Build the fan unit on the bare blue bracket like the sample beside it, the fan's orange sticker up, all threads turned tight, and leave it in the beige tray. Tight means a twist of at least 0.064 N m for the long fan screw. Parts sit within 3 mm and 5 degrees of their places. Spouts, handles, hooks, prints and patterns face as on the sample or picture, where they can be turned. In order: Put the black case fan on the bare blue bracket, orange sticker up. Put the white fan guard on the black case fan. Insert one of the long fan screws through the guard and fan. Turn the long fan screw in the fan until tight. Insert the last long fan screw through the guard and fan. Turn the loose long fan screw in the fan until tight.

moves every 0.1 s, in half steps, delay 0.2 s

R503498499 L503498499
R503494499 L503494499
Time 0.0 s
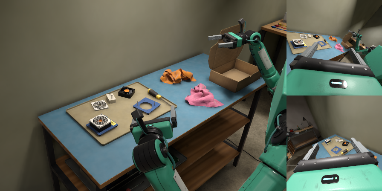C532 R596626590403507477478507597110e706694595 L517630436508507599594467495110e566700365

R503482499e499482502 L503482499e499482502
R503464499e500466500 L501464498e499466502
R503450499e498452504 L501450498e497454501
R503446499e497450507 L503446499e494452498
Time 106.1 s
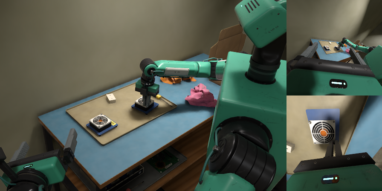C532 R514699543501600500585499448007e602655568 L453607372495507600594466507110e511677309

hold
hold
R503496499500496500510
R503496499500486500500
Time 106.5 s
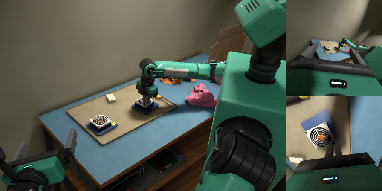C532 R514699543501600500567499426007e602657567 L453607372495507600594466507110e511677309

R502498501500452500500
R502500501500414500500
R502498501500396500500
R501498498499392502500
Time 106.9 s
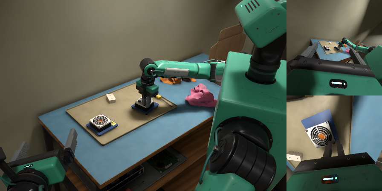C532 R514699543501600500578499437017e602656568 L453607372495507600594466507110e511677309

R503498499500392500500
R503498499500392500500
R503498499500392500500
R502498501498392499500
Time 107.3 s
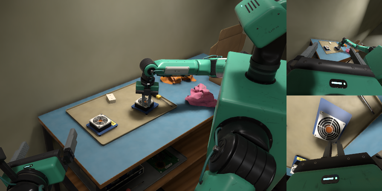C532 R514699543501600500600499509017e602651570 L453607372495507600594466507110e511677309

R503498499498392499500
R502498501499394502500
R501500498499394502500
R501498498500392500500
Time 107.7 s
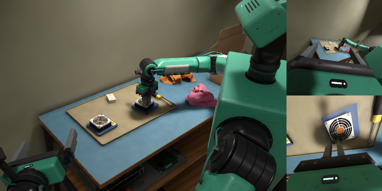C532 R514699543501600500563499578017e602647572 L453607372495507600594466507110e511677309

R503498499500392500500
R502498501500392500500
R502498501498392499500
R503498499498392499500
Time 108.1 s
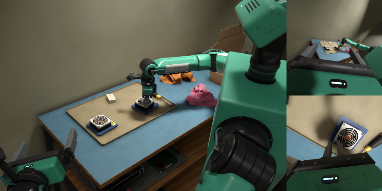C532 R514699543501600500490500599017e602644573 L453607372495507600594466507110e511677309

R502498501500392500500
R503500499500392500500
R501498498500392500500
R503498499500392500500
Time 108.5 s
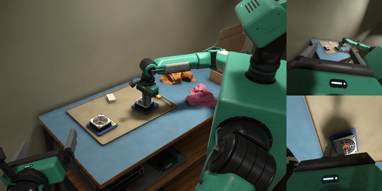C532 R514699543501600500422501562017e602641574 L453607372495507600594466507110e511677309

R502498501498392499500
R502498501498394499500
R501498498500394500500
R501498498500392500500
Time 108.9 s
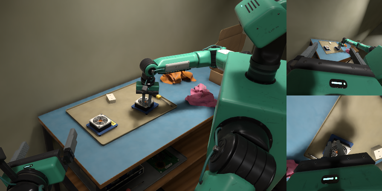C532 R514699543501600500401501488017e601639575 L453607372495507600594466507110e511677309

R503498499500392500500
R502500501498392499500
R503500499498392499500
R500498500500400500500
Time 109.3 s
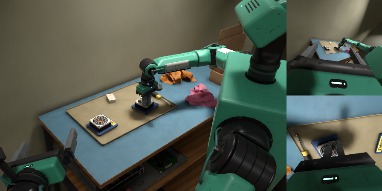C532 R514699543501600500438501421017e601637575 L453607372495507600594466507110e511677309

R503498499500436500500
R503498499500476500500
hold
hold
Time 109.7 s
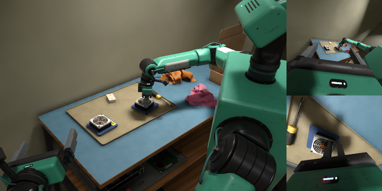C532 R514699543501600500500500400017e601636576 L453607372495507600594466507110e511677309

R500498500499500502490
hold
R503498499500500500500
hold
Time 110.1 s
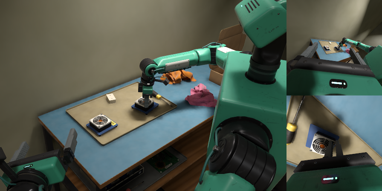C532 R514699543501600500502500400007e601636576 L453607372495507600594466507110e511677309

R503498499500524500500
R503498499500566500497
R501498498500596500500
R501498498500606500500
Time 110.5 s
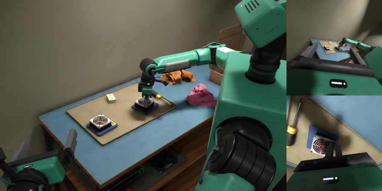C532 R514699543501600500489500401007e601636576 L453607372495507600594466507110e511677309

R501498498502608501500
R499498497502610501500
R499498497500610500500
R501498498500608500500
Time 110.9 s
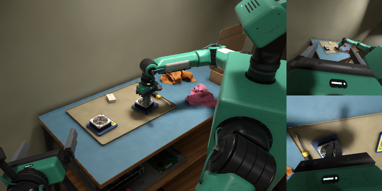C532 R514699543501600500423501437007e601638575 L453607372495507600594466507110e511677309

R501498498500608500500
R501498498500608500500
R500498500500608500500
R500498500502608501500
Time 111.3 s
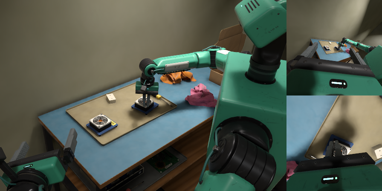C532 R513699543501600500401501511007e601640575 L453607372495507600594466507110e511677309

R500498500502608501500
R500498500502608501500
R500498500500610500500
R502498501500608500500
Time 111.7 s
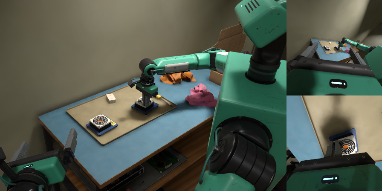C532 R513699543501600500438501579007e601642574 L453607372495507600594466507110e511677309

R502498501502608501500
R502498501502608501500
R502498501502608501500
R502498501502608501500
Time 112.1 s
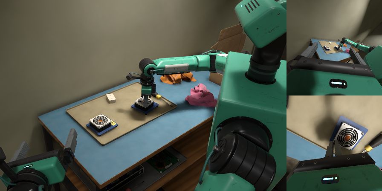C532 R513699543501600500513500599007e601645573 L453607372495507600594466507110e511677309

R502498501502608501500
R502498501500608500500
R503498499500608500500
R504498500502610501500
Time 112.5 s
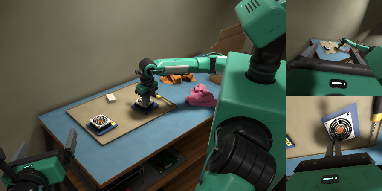C532 R513699543501600500580499560007e602648571 L453607372495507600594466507110e511677309

R504498500502610501500
R503496499500608500500
R503496499500608500500
R503498499500608500500
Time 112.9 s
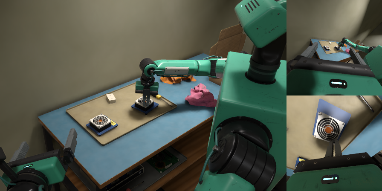C532 R514699544501600500599499484007e602652570 L453607372495507600594466507110e511677309

R503498499502584501500
R501498498500542500500
R503498499500512500500
hold
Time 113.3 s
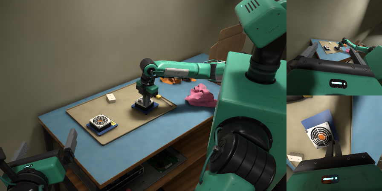C532 R514699543501600500568500427007e602657567 L453607372495507600594466507110e511677309

hold
R502496501500496500510
R500496500500486500500
R500498500500450500500
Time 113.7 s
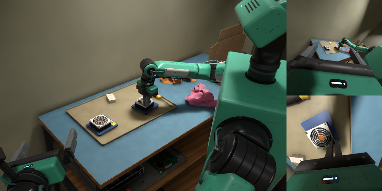C532 R514699543501600500567499426007e602657567 L453607372495507600594466507110e511677309

R503500499500414500500
R503498499500396500500
R503498499500394500500
R503498499500394500500
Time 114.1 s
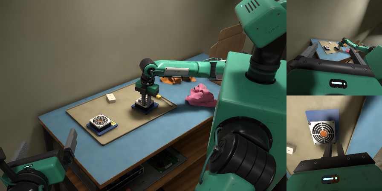C532 R514699543501600500592499461017e602655568 L453607372495507600594466507110e511677309

R501498498498392499500
R503498499498392499500
R502498501500392500500
R503498499500392500500
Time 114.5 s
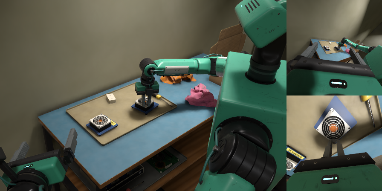C532 R514699543501600500588499547017e602649571 L453607372495507600594466507110e511677309

R501498498500392500500
R503498499499392502500
R502498501497392501500
R502500501498392499500
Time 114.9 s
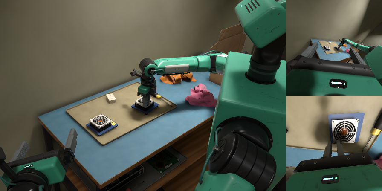C532 R513699543501600500538499593017e602646572 L453607372495507600594466507110e511677309

R500498500500392500500
R501498498500392500500
R503498499500392500500
R503498499500394500500
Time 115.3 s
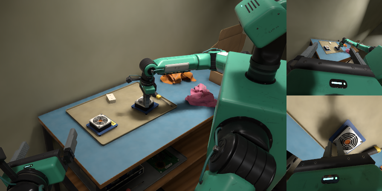C532 R513699543501600500461500592017e602643574 L453607372495507600594466507110e511677309

R503498499500392500500
R501498498498392499500
R503500499498392499500
R502498501500392500500
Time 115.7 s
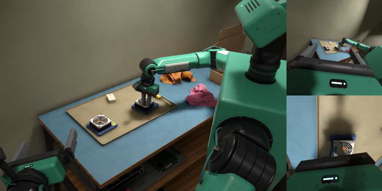C532 R513699543501600500407501537017e601641574 L453607372495507600594466507110e511677309

R502498501500392500500
R501498498500392500500
R501498498498392499500
R503498499498394499500
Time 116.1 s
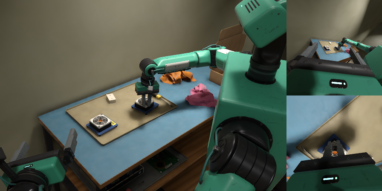C532 R513699543501600500408501460017e601639575 L453607372495507600594466507110e511677309

R502500501500392500500
R501498498500392500500
R501498498500400500500
R503498499500436500500
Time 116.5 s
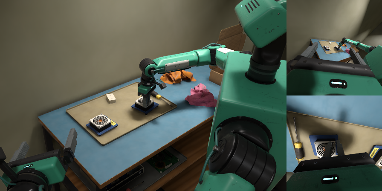C532 R513699543501600500464500407017e601637576 L453607372495507600594466507110e511677309

hold
R502498501500496500500
hold
hold
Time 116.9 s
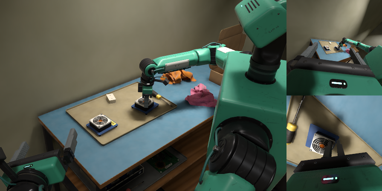C532 R513699543501600500502500400017e600636576 L453607372495507600594466507110e511677309

R501498498500502500491
hold
R501498498499500502500
R501498498499500502497
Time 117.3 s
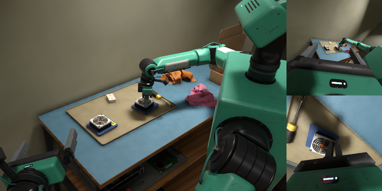C532 R513699543501600500501500400007e600636576 L453607372495507600594466507110e511677309

R503498499500500500500
hold
R501498498500506500500
R501498498500544500500
R501498498500584500500
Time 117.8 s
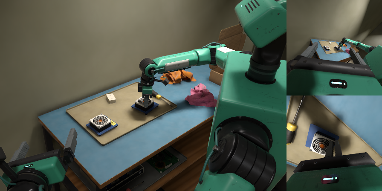C532 R513699543501600500502500400007e600636576 L453607372495507600594466507110e511677309

R501498498500604500500
R501498498500608500500
R501498498502608501500
R501498498502608501500
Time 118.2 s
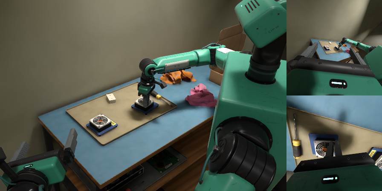C532 R513699543501600500453500412007e600637575 L453607372495507600594466507110e511677309

R503498499500608500500
R501498498500608500500
R500498500500610500500
R500498500500610500500
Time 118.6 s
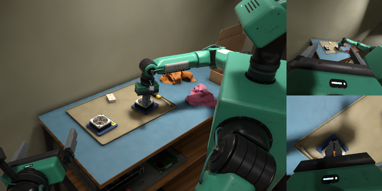C532 R513699543501600500402501481007e601640575 L453607372495507600594466507110e511677309

R502498501502608501500
R502498501502608501500
R502498501500608500500
R500498500500608500500
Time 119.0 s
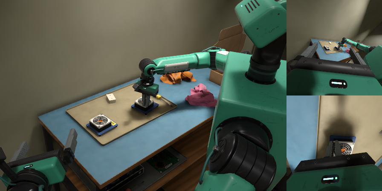C532 R513699543501600500413501549007e601641574 L453607372495507600594466507110e511677309

R500498500502608501500
R502498501502608501500
R502496501500608500500
R503498499500610500500
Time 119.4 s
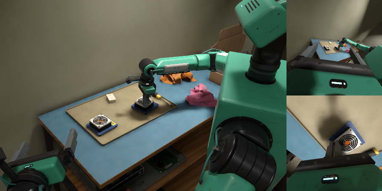C532 R513699543501600500474500597007e601644573 L453607372495507600594466507110e511677309

R503498499502610501500
R503498499502608501500
R502496501500608500500
R502496501500608500500
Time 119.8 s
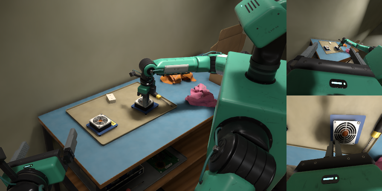C532 R513699543501600500551500586007e601647572 L453607372495507600594466507110e511677309

R503498499500608500500
R503498499502608501500
R503498499502608501500
R503496499500608500500
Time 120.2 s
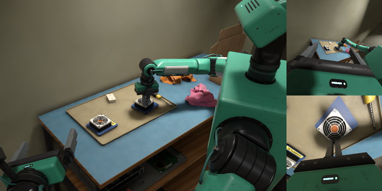C532 R513699543501600499597499524007e602651570 L453607372495507600594466507110e511677309

R501498498500608500500
R501498498502602501500
R503498499502564501500
R503496499500524500500
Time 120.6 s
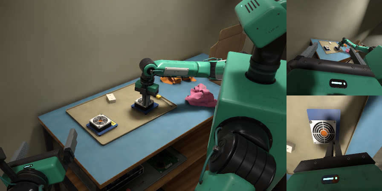C532 R513699543501600500585499448007e602655568 L453607372495507600594466507110e511677309

hold
hold
R503498499499496502510
R503498499499486502500
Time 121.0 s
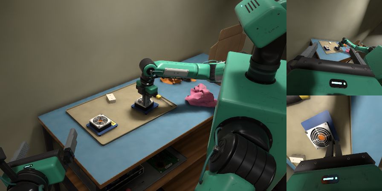C532 R513699543501600500567499425007e602658567 L453607372495507600594466507110e511677309

R503498499500452500500
R500498500500414500500
R500498500500396500500
R502498501500392500500
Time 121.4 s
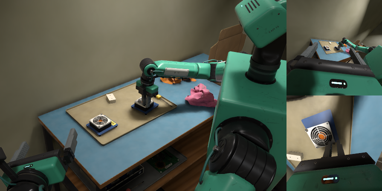C532 R513699543501600500577499437017e602656568 L453607372495507600594467507110e511677309

R503498499500392500500
R503498499500392500500
R503498499500392500500
R502498501500394500500
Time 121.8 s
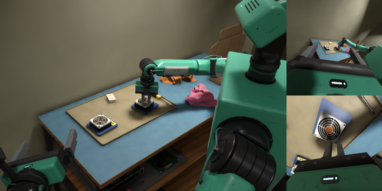C532 R513699543501600500600499509017e602651570 L453607372495507600594466507110e511677309

R503498499500392500500
R503500499498392499500
R503500499498392499500
R500498500500392500500
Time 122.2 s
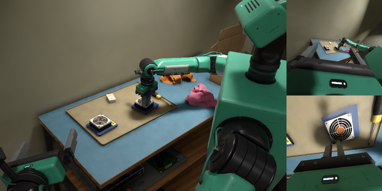C532 R513699543501600500564499577017e602647572 L453607372495507600594466507110e511677309

R501498498500392500500
R503498499500392500500
R502498501497392501500
R502498501498392499500
